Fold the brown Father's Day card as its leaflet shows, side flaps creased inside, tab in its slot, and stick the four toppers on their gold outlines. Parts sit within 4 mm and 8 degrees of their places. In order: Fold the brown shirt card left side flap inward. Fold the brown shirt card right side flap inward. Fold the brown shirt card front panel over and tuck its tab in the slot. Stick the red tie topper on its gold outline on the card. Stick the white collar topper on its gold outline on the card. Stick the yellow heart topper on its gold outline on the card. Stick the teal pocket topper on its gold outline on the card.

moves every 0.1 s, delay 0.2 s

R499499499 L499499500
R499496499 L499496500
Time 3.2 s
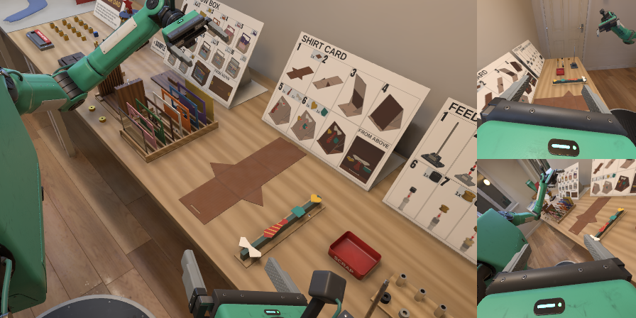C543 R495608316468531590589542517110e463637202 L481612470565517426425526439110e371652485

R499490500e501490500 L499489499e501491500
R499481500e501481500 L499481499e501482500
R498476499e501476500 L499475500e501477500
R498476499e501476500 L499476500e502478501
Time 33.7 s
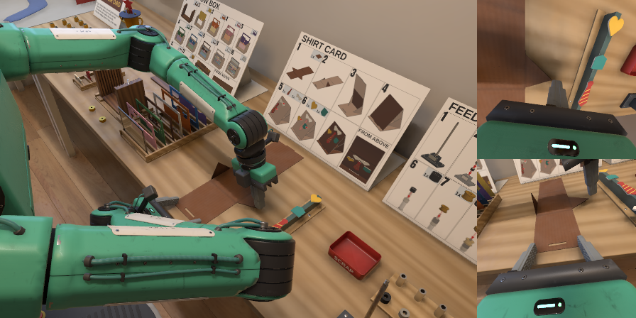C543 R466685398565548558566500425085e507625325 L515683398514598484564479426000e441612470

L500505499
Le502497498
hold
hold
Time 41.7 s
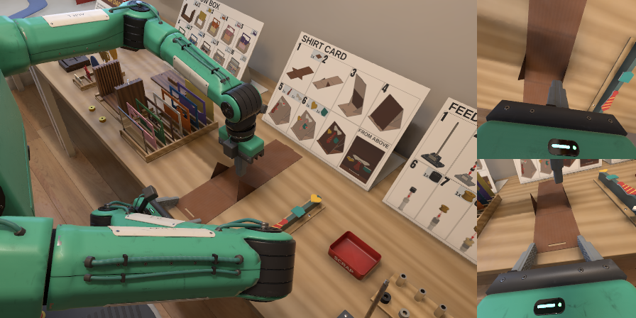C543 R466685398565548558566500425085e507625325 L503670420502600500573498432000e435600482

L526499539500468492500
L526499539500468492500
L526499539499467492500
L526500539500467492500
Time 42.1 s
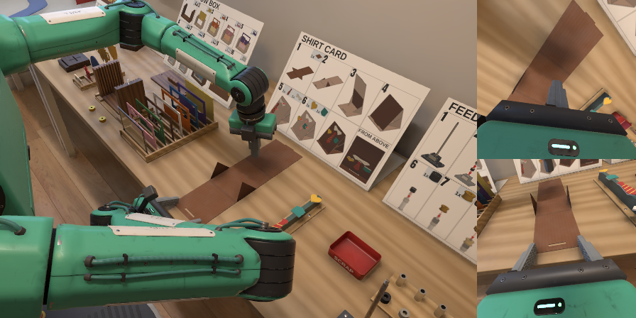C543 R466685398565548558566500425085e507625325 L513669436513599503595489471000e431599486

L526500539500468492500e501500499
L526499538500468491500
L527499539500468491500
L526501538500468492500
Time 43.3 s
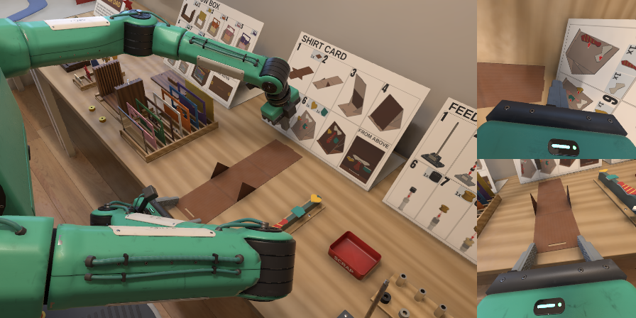C543 R466685398566548558566500425085e507625325 L536674471525594522570466563000e434605481

hold
L500500499
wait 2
L500500499
hold
L500502500
L499510500
L499520500500499500500e502507495
L499525500
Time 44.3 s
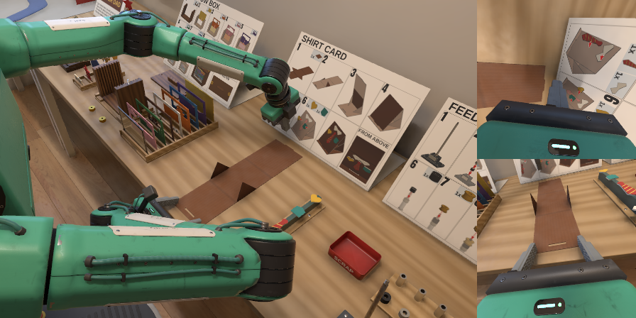C543 R466685398566548558566500425085e507625325 L537675471526594522570466562000e434606481

L499524501501499500500
L499518501
L499511499
L500505499
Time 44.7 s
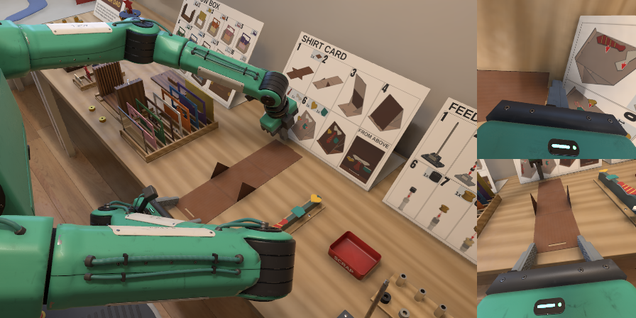C543 R466685398566548558566500425085e507625325 L536686471525594523570466563000e435610479

hold
hold
L497502497
L494500495
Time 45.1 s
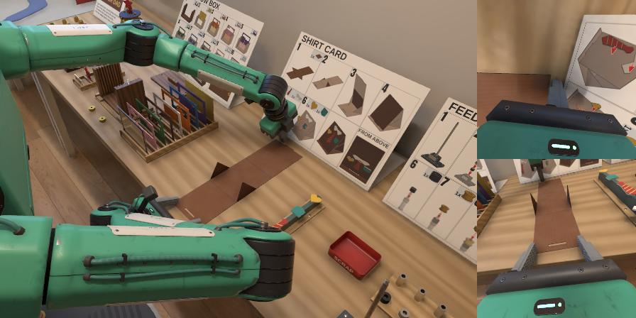C543 R466685398566548558566500425085e507625325 L536686471526594524569465563000e435611479

L494499495
L497497497
L498494498
L498490497
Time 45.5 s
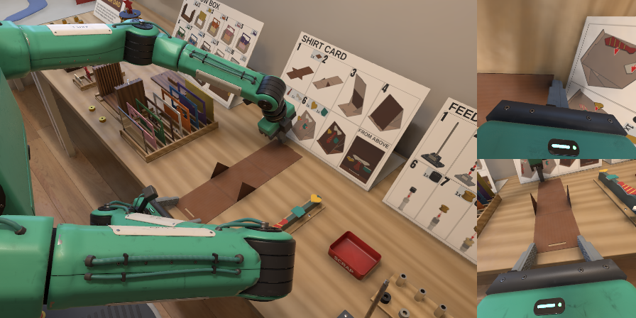C543 R466685398565548558566500425085e507625325 L535686470526594524569465563000e434611480

L498486497500500499500
L497481496502500497500
L495477494505500495500
L493474492506500493500
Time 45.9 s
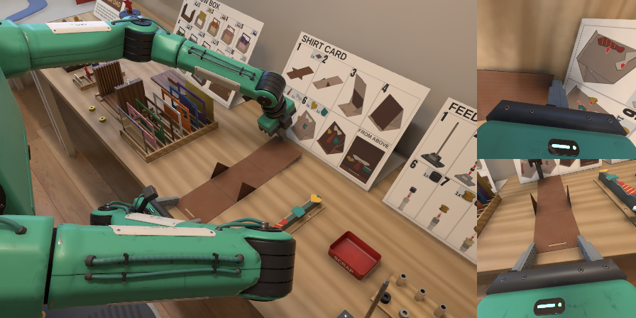C543 R466685398565548558566500425085e507625325 L535682470527593525569463563000e433609481

L490472489507500492500e490484513
L486470486507500492500
L482470483507500493500
L482474482505500495500
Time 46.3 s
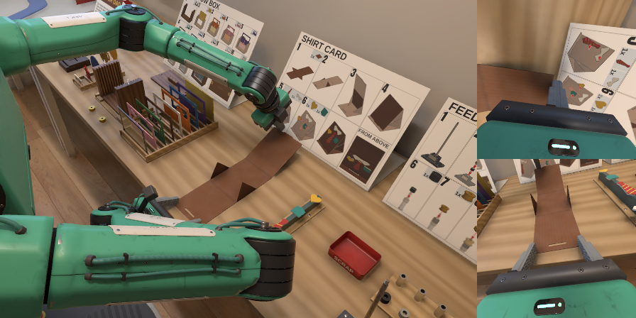C543 R466685398566548558566500425085e507625325 L532670467537586534564449558000e429604486

L495488494499501501500
L512503509492501508500
L520517517490500511500
L519525516490500511500
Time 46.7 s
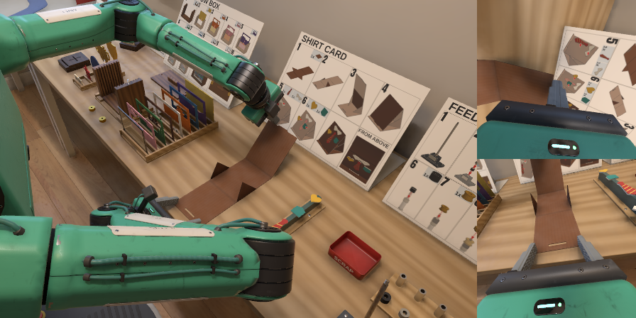C543 R466685398566548558566500425085e507625325 L529663465539585535563448557000e428600489

L514529512492500509500
L509528508494500506500
L504518504
hold
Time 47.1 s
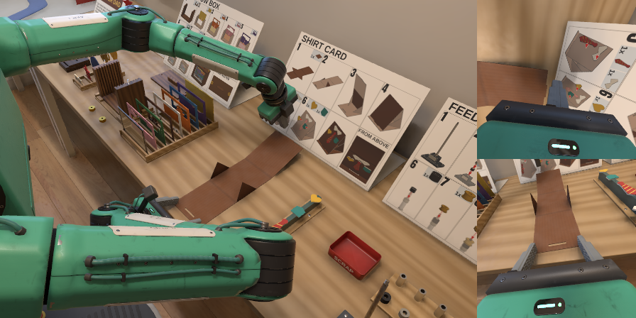C543 R466685398565548558566500425085e507625325 L535673470527593525569463562000e432604484

hold
L499500499
L500503500
L503515502499500501500e507505492
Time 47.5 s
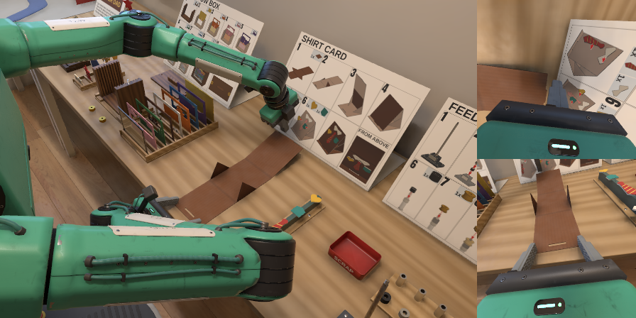C543 R466685398565548558566500425085e507625325 L536676471527593524569464563000e433606482

L505527504
L503522502499500501500
L498508499499500501500
L494492495495500506500
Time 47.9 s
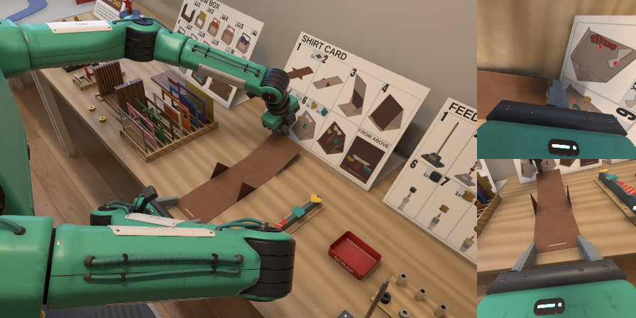C543 R466685398565548558566500425085e507625325 L537684472525594523570466563000e435609479

L491483492491500511500
L488475488488500514500
L485471485487500514500
L483472484488500513500
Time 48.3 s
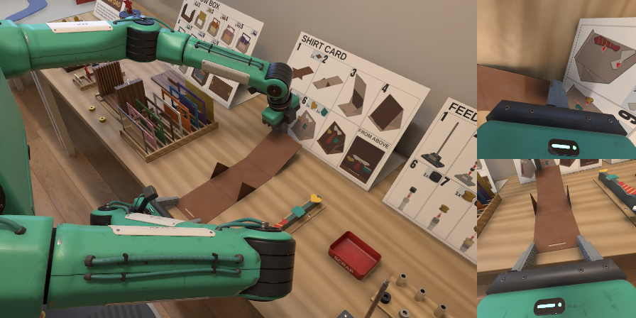C543 R466685398565548558566500425085e507625325 L534678469513598512573483566000e437607478

L482477484490500511500
L483482485492500509500
L485488487495500507528
L490500491497500505500
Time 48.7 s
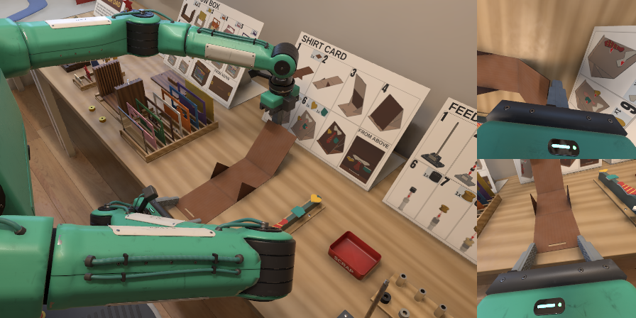C543 R466685398566548558566500425085e507625325 L528669463498600498574503567000e437604478

L495511495498500502540e503503497
L495519495501500500528
L495512496504500496535
L494506495505500494500
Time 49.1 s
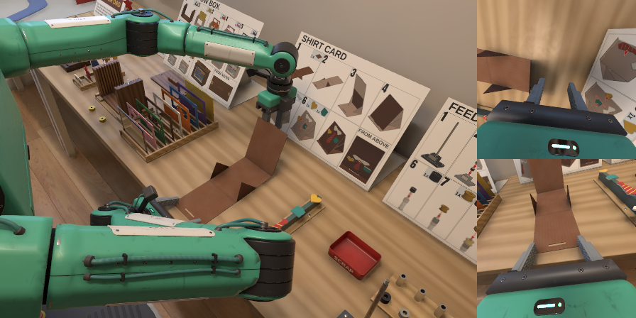C543 R466685398565548558566500425085e507625325 L524671460493600494574509567055e437604479

R500513498 L495505495504500494534
L498504496
L502506496501500499500
L506517493
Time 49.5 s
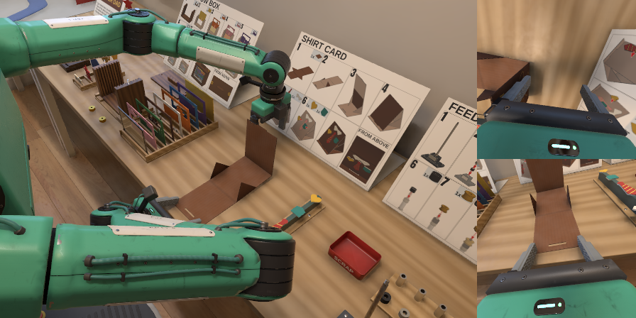C543 R466685398566548558566500425085e507625325 L522673458500600500574500567110e433605482

L509529490
L509532489
R500512498 L508527489
L504516493
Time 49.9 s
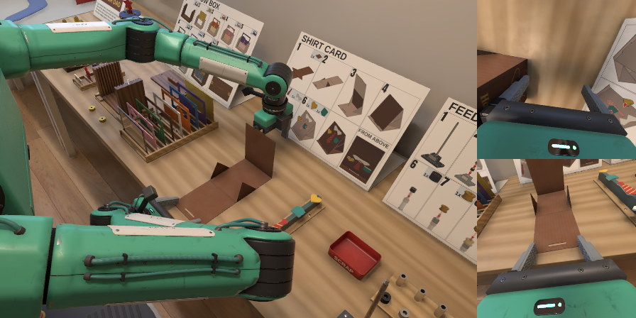C543 R466685398566548558566500425085e507625325 L525683454500600500574500567110e436611477

L500507496
hold
hold
hold
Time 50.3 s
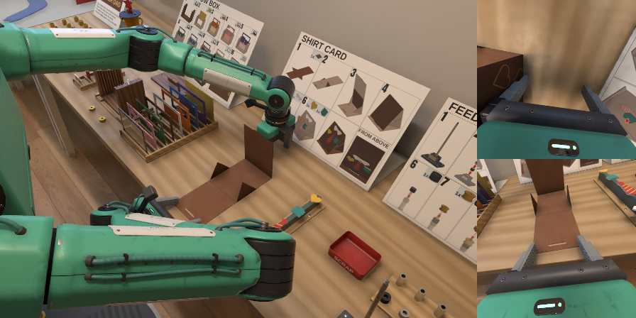C543 R466685398566548558566500425085e507625325 L526687453500600500574500567110e438613474

L499496499
L497491497
L497485497
L497480497
